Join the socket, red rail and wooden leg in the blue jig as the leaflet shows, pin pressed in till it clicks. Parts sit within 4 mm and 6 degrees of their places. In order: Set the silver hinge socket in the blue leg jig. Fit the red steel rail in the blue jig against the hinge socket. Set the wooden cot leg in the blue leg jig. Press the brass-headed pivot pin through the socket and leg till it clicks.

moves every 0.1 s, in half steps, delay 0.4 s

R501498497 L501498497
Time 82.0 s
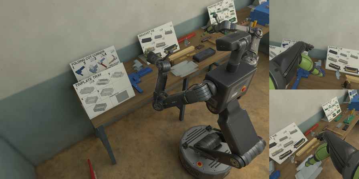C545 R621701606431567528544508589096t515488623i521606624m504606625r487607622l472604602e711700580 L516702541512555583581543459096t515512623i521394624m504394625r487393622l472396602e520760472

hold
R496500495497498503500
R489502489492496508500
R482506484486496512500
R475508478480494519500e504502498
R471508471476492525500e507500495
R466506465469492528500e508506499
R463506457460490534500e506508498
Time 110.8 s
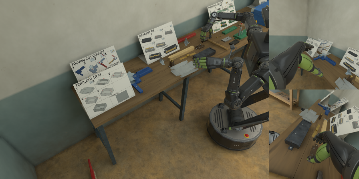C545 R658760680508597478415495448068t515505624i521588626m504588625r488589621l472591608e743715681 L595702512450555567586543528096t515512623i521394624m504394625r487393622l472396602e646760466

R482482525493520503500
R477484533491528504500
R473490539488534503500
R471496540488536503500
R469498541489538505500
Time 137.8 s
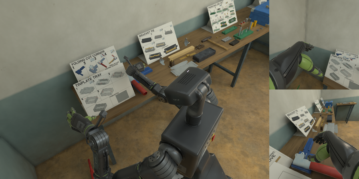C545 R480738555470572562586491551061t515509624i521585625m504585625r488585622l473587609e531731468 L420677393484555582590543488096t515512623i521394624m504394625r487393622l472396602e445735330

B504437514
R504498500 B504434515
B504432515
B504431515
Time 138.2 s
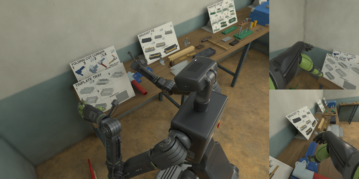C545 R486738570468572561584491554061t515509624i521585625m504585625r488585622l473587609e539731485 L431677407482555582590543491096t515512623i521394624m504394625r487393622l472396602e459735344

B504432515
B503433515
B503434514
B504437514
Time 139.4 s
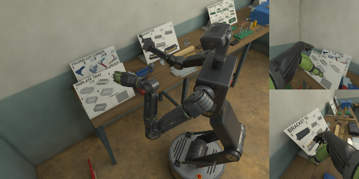C545 R504738630461572557577491564061t515509624i521585625m504585625r488585622l473587609e567731551 L470677461472555579590543502096t515512623i521394624m504394625r487393622l472396602e505735401

B501490503
hold
hold
hold
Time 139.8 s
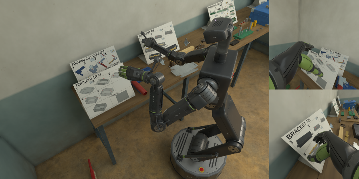C545 R507738641459572556575492565061t515509624i521585625m504585625r488585622l473587609e572731563 L476677472470555578590543504096t515512623i521394624m504394625r487393622l472396602e512735412

hold
hold
hold
hold
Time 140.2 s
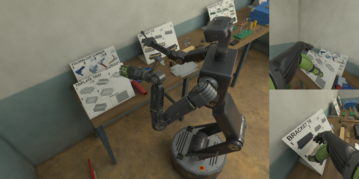C545 R506738642459572556575491566061t515509624i521585625m504585625r488585622l473587609e572731565 L477677473469555578590543505096t515512623i521394624m504394625r487393622l472396602e514735414

hold
R516494502499494498500
R536492509499488498500
R564496519498478496500e564548529
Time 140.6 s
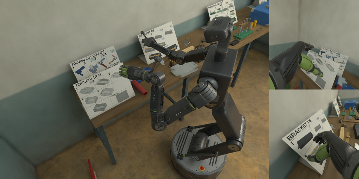C545 R506738642459572556575491566061t515509624i521585625m504585625r488585622l473587609e572731565 L477677473470555578590543505096t515512623i521394624m504394625r487393622l472396602e514735414

R585502523499470492500e591558536
R600510526498464490500e605558534
R600516527496462491500e610550530
R600520527498462490500e616538527
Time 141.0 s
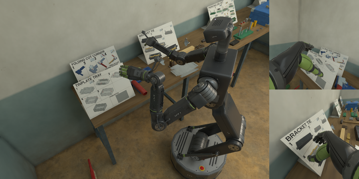C545 R509738643458573554572491569061t515509624i521585625m504585625r488585622l473587609e575734567 L477677472470555578590543505096t515512623i521394624m504394625r487393622l472396602e514735414

R600522527499462492500
R600522527499462492500
R602524527498462490500
R600526527498462490500
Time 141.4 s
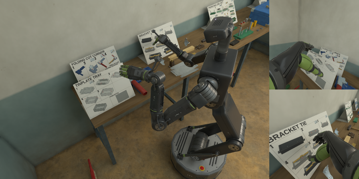C545 R529740648450577541552489585061t515509624i521585625m504585625r488586622l473587609e597746574 L477677473470555578590543505096t515512623i521394624m504394625r487393622l472396602e514735414

R600528526496462491500
R598530526496462491500
R598530526496462491500
R598532526498462490500
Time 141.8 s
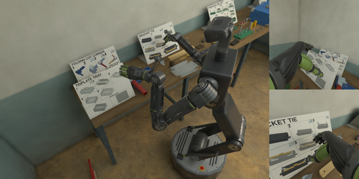C545 R550746654446581525525487596061t515509624i521585625m504585625r488586622l473587609e623751578 L477677473470555578590543505096t515512623i521394624m504394625r487393622l472396602e514735414

R598534526498462490500
R598536526496462491500
R597538524497462493500
R593542524499464492500
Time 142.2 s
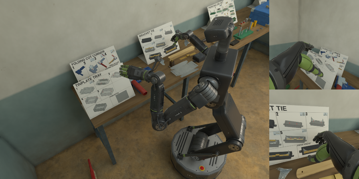C545 R571753659447585507496489599061t515509624i521585625m504585625r488586622l473587609e645747580 L477677473470555578590543505096t515512623i521394624m504394625r487393622l472396602e514735414

R583544522499468492500
R563538515500476494500
R538526508500484496500
R518512501
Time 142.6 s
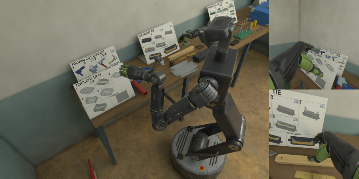C545 R592761665453588491468492594061t515509624i521585625m504585625r488586622l473587609e658739581 L477677473470555578590543505096t515512623i521394624m504394625r487393622l472396602e514735414

hold
hold
hold
hold
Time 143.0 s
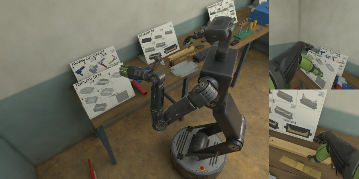C545 R606770668459589482451494587061t515509624i521585625m504585625r488586622l473587609e659735584 L477677473470555578590543505096t515512623i521394624m504394625r487393622l472396602e514735414

hold
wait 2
R498498496
hold
hold
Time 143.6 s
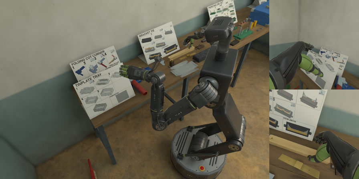C545 R607770668459590482450495586061t515509624i521585625m504585625r488586622l473587609e659735584 L477677473469555578590543505096t515512623i521394624m504394625r487393622l472396602e514735414

R501496497
R501498497t500505500i500495500m500495500r500495500l500496500
R500508494t501507500i500496500m500498500l500495500
R496520491t500504500i500496500m500496500l500497500
R493538488t500509499i500495500m500497499l500499500
R490550487t499500500i500499500m500499500
R491544489t500498500m500499500
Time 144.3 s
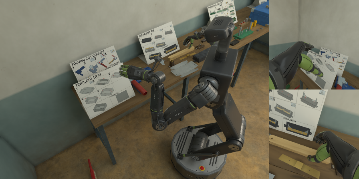C545 R606771668459590482450495586059t515510624i521584625m504584625r488584622l473586610e659735584 L477677473469555578590543505096t515512623i521394624m504394625r487393622l472396602e514735414

R495526493
R498512496
hold
hold
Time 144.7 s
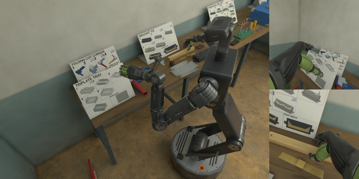C545 R605779666459590482450495586046t515518624i521578625m504580625r488581622l473583610e657739582 L477677473469555578590543505096t515512623i521394624m504394625r487393622l472396602e514735414

hold
hold
Rt500506500i500494500m500494500r500494500l500496500
Rt500512500i500488500m500488500r500488500l500490500
